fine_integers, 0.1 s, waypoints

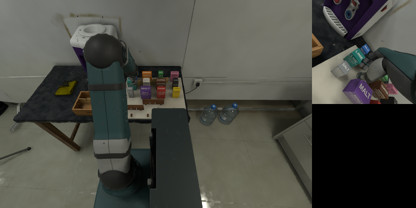R 85 -583 897, -10 -2 -99, 17 -99 0, 18, tips 15 30 125, 24 64 125, 7 64 126. Base. Head -90 52. Camera -62 98 1533, 0 -61 -79, -100 0 0
8548,-58292,89654,31184,2683,-1655,1840,1518,3029,12457,2431,6364,12549,663,6374,12565,0,0,0,-15699,9091

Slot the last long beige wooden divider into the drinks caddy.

8598,-58312,89630,31131,2640,-1723,1911,1516,3015,12459,2429,6390,12550,660,6398,12561,-1849,2,-17,-15674,9089
